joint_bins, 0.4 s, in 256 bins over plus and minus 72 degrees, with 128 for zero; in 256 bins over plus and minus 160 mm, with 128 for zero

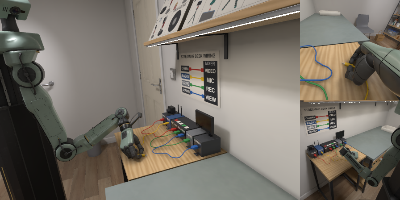R joints -52 5 111 -52 -112 119, 483 215 -2, 51 9 -86, 18 -98 0, 0, tips 22 42 127, 25 67 130, 8 53 80, -13 50 71. Torso joints 556. Base. Camera 939 -498 504, -45 86 -24, 89 44 -10

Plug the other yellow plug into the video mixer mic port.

125 128 135 124 132 110 0 128 125 130 128 131 131 128 129 126 128 129 126 128 128 128 128
